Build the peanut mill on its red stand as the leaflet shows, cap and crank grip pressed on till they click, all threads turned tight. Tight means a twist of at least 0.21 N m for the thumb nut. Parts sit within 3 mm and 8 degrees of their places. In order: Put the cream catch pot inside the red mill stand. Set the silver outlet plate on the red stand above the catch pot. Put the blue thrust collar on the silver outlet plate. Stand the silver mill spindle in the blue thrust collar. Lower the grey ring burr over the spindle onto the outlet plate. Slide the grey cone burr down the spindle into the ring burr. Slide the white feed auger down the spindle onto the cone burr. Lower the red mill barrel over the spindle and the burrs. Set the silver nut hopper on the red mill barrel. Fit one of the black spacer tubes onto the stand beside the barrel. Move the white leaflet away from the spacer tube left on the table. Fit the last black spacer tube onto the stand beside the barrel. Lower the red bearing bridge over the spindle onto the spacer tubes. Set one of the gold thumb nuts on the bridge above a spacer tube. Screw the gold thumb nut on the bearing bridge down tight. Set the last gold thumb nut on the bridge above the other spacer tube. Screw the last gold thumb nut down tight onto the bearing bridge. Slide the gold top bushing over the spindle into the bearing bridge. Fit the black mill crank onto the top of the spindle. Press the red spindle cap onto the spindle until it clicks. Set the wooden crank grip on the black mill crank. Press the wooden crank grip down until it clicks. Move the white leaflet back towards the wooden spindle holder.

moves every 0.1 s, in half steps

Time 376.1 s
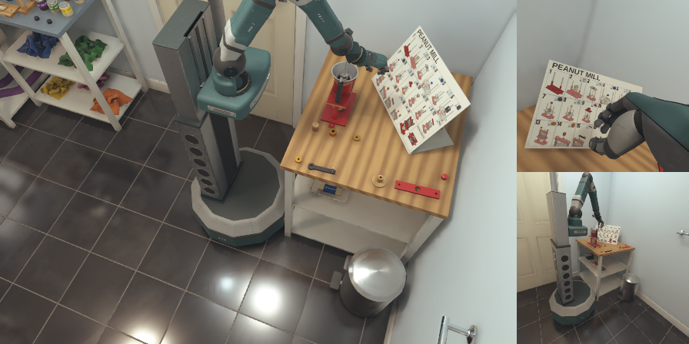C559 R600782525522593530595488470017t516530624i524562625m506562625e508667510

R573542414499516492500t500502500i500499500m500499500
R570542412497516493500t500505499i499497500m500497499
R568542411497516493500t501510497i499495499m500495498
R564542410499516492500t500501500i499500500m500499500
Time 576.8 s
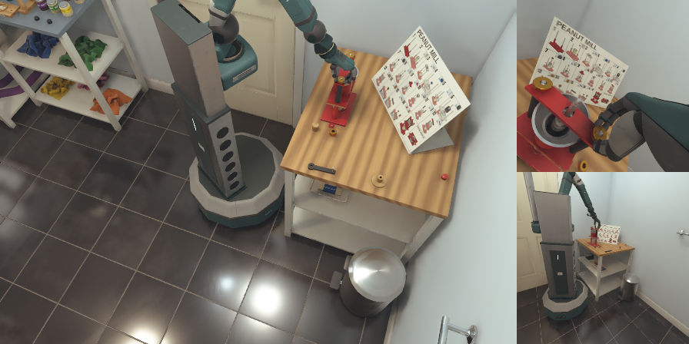C559 R564780518501600505592501462020t508530623i524563625m507566625e482659540

hold
R498502499506508499500t515537482i497484493m499479490
hold
Rt516537482m499478490
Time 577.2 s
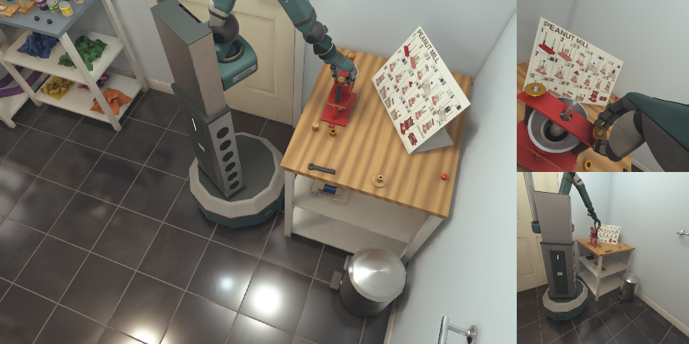C559 R564779518503599510589502455020t509529623i525563625m507566625e482659540

Rt512529489i497488495m499483493
Rt501510497i499496499m499494498
Rt494499499i500501500m500501500
Rt495497499i501503500m500503500
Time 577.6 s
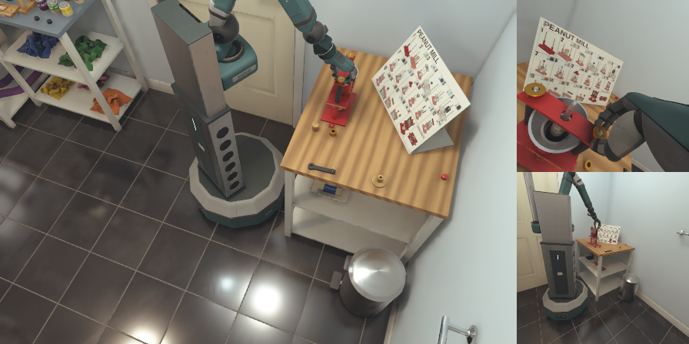C559 R565780518503599510589502455022t512528623i524564625m507567625e482659540

Rt496495500i500505500m500505501
R498500499500500500500t501492501i500509500m500508501
Rt504494501i499507500m500507500
Rt505497501i499504500m500501500
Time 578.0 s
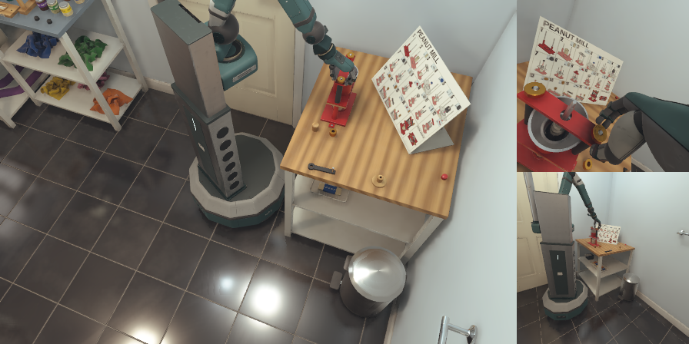C559 R564780518503599510589502455037t511521624i524572625m507574625e482659540

R500500500499498502500t504500500
R502500501493490503500
R502500504489480505500
R502500504485476507500
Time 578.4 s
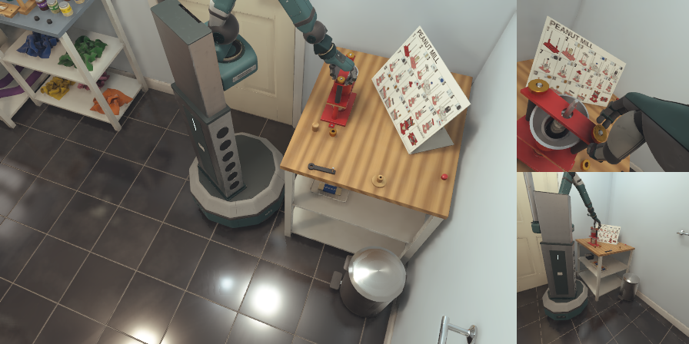C559 R564780518501600506592502461037t514521624i524573625m507573625e482659540

R500500503484474506500
R500500503484474506500
R499500504482474504500
R501500506483474503500
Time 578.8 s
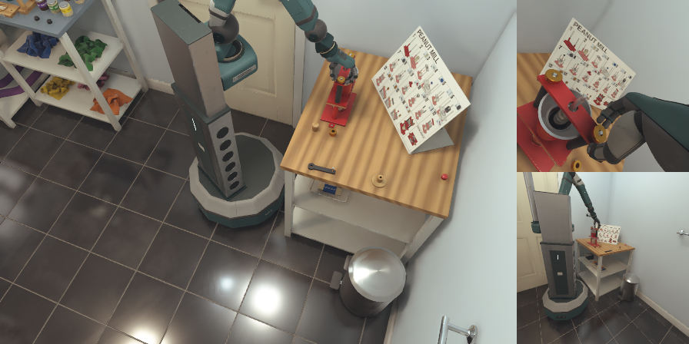C559 R564780518497600494598502479037t514521624i524573625m507573625e482659541

R499500504483474503500
R499500504482474502500
R499500504483474500500
R499500504490484500500
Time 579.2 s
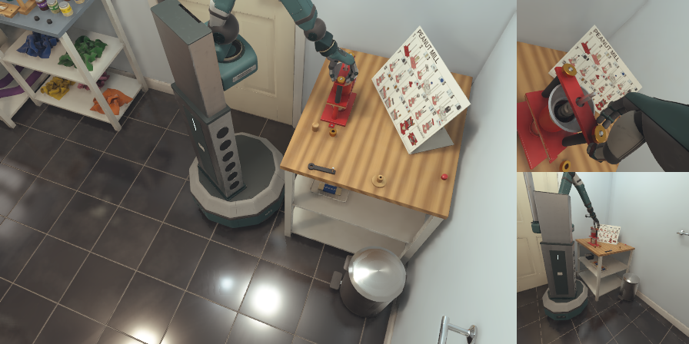C559 R564780518498598482600502495037t514521624i524573625m507573625e482659541

R499500502496494502500
hold
R500500500500500500500t501504500i500496500m500495500
hold
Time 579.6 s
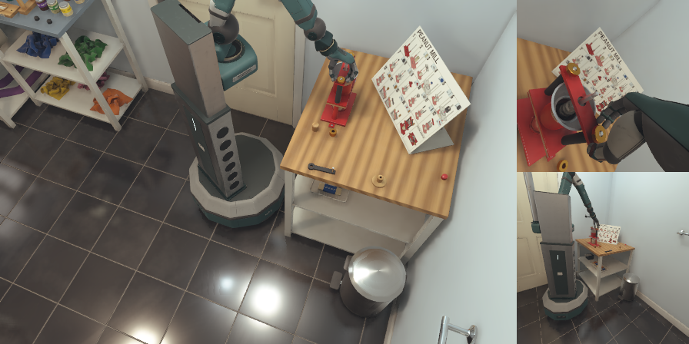C559 R564780518498598479600502500036t515522624i524572625m507572625e482659541

Ri500499501m500495500
Rt500503501i500501500m500495500
Rt500503501m500499500
Rt500503500
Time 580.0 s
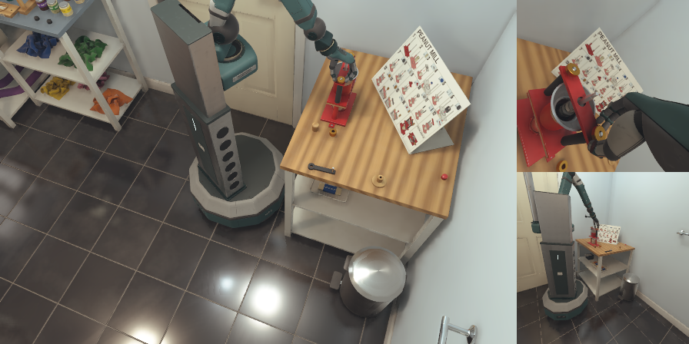C559 R564779518498598479600502500029t515526625i524572625m507568626e482659541

Rt500506500
Rt500502499i500499500m500498499
Rt501516496i499492499m499490497
Rt503529488i499484496m499483493
R500502500500502500500t505539482i498479494m499479491
R500502500507510500500
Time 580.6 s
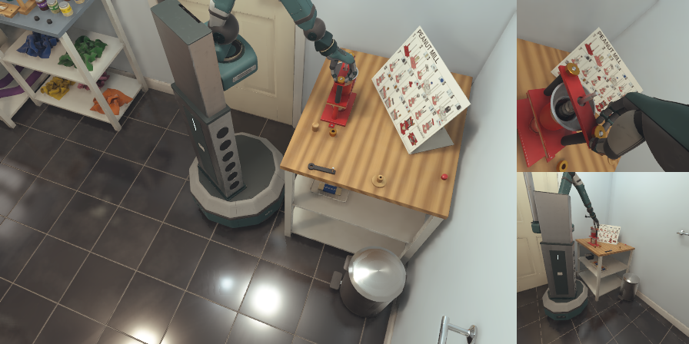C559 R564780518498598480600501499024t515530624i524571625m507566625e482659541

R501500498514520500500i498478493
R502500497517526500500
R502500497518526498500t506538482
R500500497517526497500
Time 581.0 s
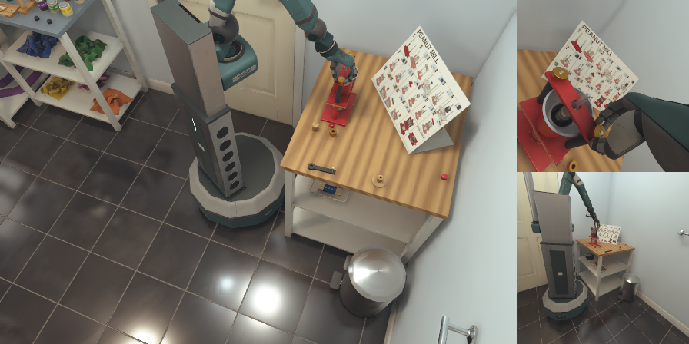C559 R564780518497600492598502482023t515530624i524569625m507566625e482659541

R501500496517526497500
R501500496518526496500i497482494m498480491
R501500496518526496500t504534485i498491497m498480492
R499500494516526494500t505537482i498490497m498479491
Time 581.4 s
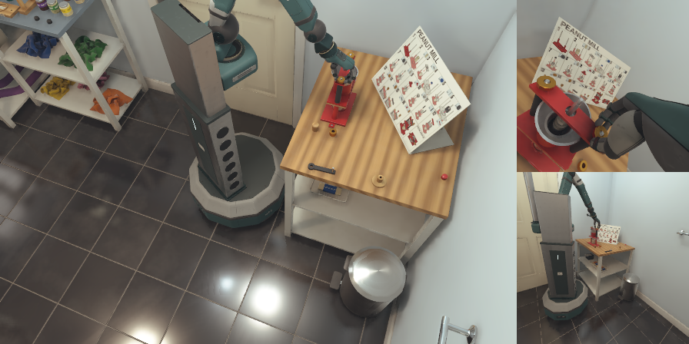C559 R564780518500600504593502464020t514531624i524564624m506567625e482659541

R499500494516526494500
R499500494511518495500
R499502494t509537482i498490496m500478490
hold
hold
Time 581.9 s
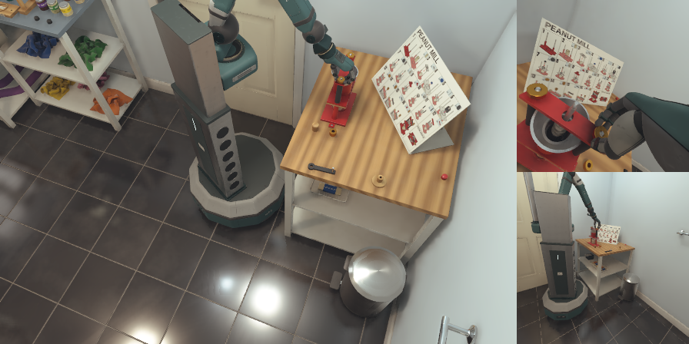C559 R565779518503599510590501456020t513531624i524563624m506567625e482659540

R499502494507512497500
R497502493513522495500
R497502493511518495500
R497502493506510499500
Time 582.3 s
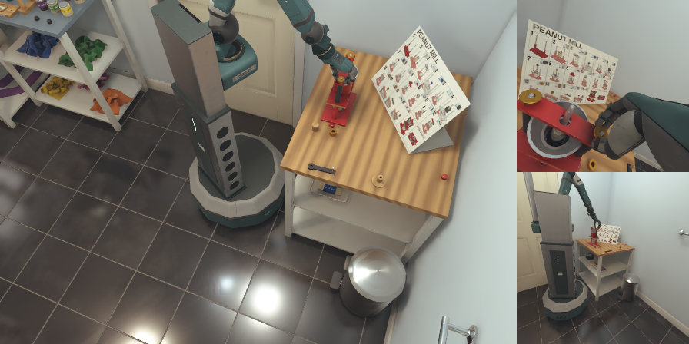C559 R565779518507599514585501448020t512531624i524563624m506567625e482659540

hold
Rt511538481
Rt509529488i498493498m499483494
Rt503511497i499497499m500494498
Rt500499500i500501500m500501500
Rt500497500i500503500m500503500
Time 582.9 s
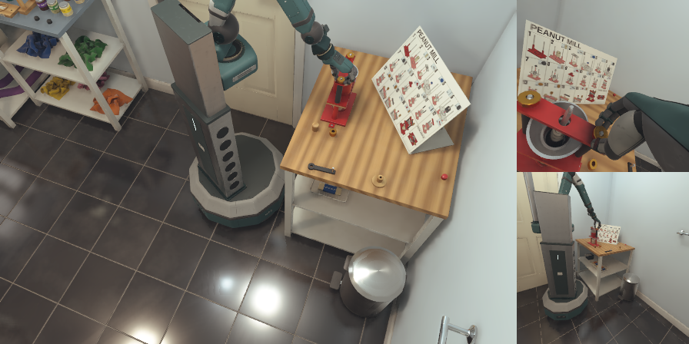C559 R565779518508599515585501447022t512529624i523564624m507568625e482659540

Rt500496500i500505500m499505500
Rt502488500i500513501m499511501
Rt502489500i500514501
Rt503493500i500507501m500502500
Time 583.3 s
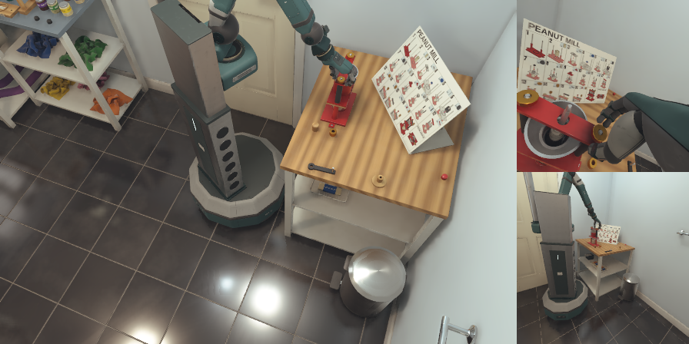C559 R564780517507599515584502446043t513519624i524576625m506578625e482659540

Ri500499500
Rt501501500
hold
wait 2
R500498500
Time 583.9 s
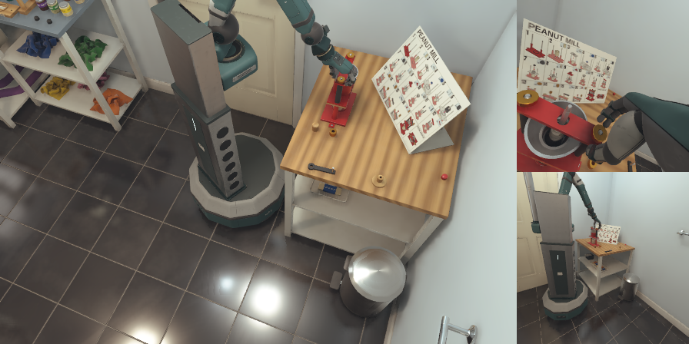C559 R564780517507599515584502446042t515518624i524575625m506576625e482659540

R500486500
R500472500
R500466500
R500468500
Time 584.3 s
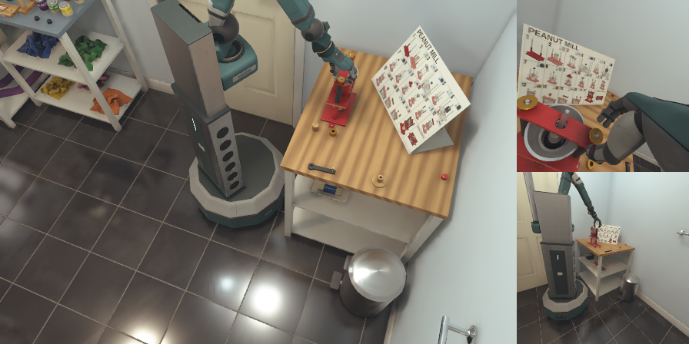C559 R564775517507599515584502446042t515518624i524575625m506576625e478658541

R500480500
hold
hold
hold
R499502487497498500500t500498500i500502500m500502500
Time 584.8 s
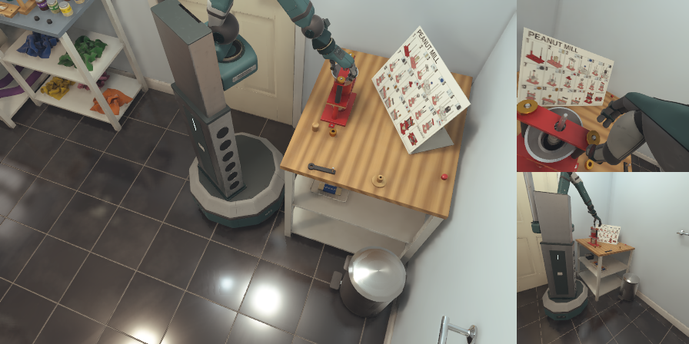C559 R564773517507599515584502446042t515518624i524575625m506576625e476658542

R496508470493498503500
R492526453489496505500
R490548441487494505500
R489568436487494505500
